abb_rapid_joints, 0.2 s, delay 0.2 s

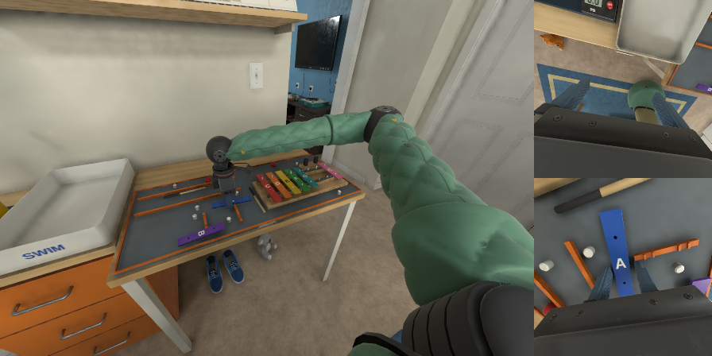R joints 98 42 -101 118 -87 82 -12, 660 -106 781, 0 0 -100, -100 4 0, 40. L joints 154 72 -131 114 113 -102 37, 590 485 1070, 0 0 -100, 0 -100 0, 110. Torso joints 451. Base. Head -24 34. Camera 141 -33 1229, 76 -34 -56, -40 -92 1
T_ROB_R: MoveAbsJ [98.5,42.1,-100.7,118.4,-87.3,82.4,-12.0], vmax, fine, tool0;
T_ROB_R: g_MoveTo 39.8;
T_ROB_L: MoveAbsJ [153.8,72.4,-130.9,113.7,113.5,-102.4,37.4], vmax, fine, tool0;
T_ROB_L: g_MoveTo 110.0;
Set_torso [450.8];
Set_base [0.0,0.0,0.0];
Set_head [-23.7,33.8];

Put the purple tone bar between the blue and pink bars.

T_ROB_R: MoveAbsJ [98.3,42.0,-100.7,118.0,-87.3,82.5,-8.5], vmax, fine, tool0;
T_ROB_R: g_MoveTo 0.0;
